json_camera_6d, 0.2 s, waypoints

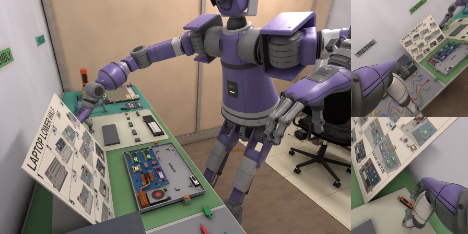R -409 97 935, 2 91 42, -62 34 -71, 18, tips 16 23 106, 17 70 107, 6 44 74, -10 40 66. L 247 29 435, 1 90 43, 98 -9 17, 96, tips 15 12 123, 21 -106 124, 4 -106 125, -13 -107 122. Base. Camera 528, -1 -90 -43
{"right": {"position": [-0.409, 0.097, 0.935], "rotation": [0.788, 0.243, -0.566, -0.615, 0.340, -0.711], "gripper": 0.018, "thumb": [0.016, 0.023, 0.106], "index": [0.017, 0.070, 0.107], "middle": [0.006, 0.044, 0.074], "ring": [-0.010, 0.040, 0.066]}, "left": {"position": [0.247, 0.029, 0.435], "rotation": [-0.193, -0.417, 0.888, 0.981, -0.090, 0.172], "gripper": 0.096, "thumb": [0.015, 0.012, 0.123], "index": [0.021, -0.106, 0.124], "middle": [0.004, -0.106, 0.125], "ring": [-0.013, -0.107, 0.122]}, "base": [0.000, 0.000, 0.000]}

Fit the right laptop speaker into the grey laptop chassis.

{"right": {"position": [-0.427, 0.117, 0.925], "rotation": [0.737, 0.280, -0.615, -0.676, 0.316, -0.666], "gripper": 0.018, "thumb": [0.016, 0.023, 0.106], "index": [0.017, 0.070, 0.107], "middle": [0.006, 0.044, 0.074], "ring": [-0.010, 0.040, 0.065]}, "left": {"position": [0.247, 0.028, 0.434], "rotation": [-0.193, -0.418, 0.888, 0.981, -0.089, 0.172], "gripper": 0.096, "thumb": [0.015, 0.012, 0.123], "index": [0.021, -0.106, 0.124], "middle": [0.004, -0.106, 0.125], "ring": [-0.013, -0.107, 0.122]}, "base": [0.000, 0.000, 0.000]}
